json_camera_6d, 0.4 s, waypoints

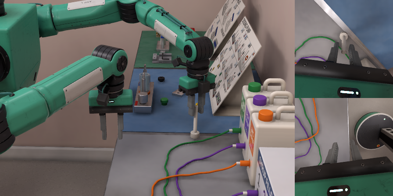R -93 96 1294, 1 91 41, -100 3 -4, 31. L 157 41 1568, 0 91 40, 84 -22 49, 26. Base. Camera 760, 0 -92 -40
{"right": {"position": [-0.093, 0.096, 1.294], "rotation": [0.049, 0.409, -0.911, -0.999, 0.026, -0.042], "gripper": 0.031}, "left": {"position": [0.157, 0.041, 1.568], "rotation": [-0.535, -0.340, 0.773, 0.845, -0.219, 0.488], "gripper": 0.026}, "base": [0.000, 0.000, 0.000]}

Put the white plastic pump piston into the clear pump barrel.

{"right": {"position": [-0.093, 0.097, 1.294], "rotation": [0.049, 0.409, -0.911, -0.999, 0.026, -0.042], "gripper": 0.031}, "left": {"position": [0.157, 0.041, 1.567], "rotation": [-0.535, -0.340, 0.774, 0.845, -0.219, 0.488], "gripper": 0.000}, "base": [0.000, 0.000, 0.000]}
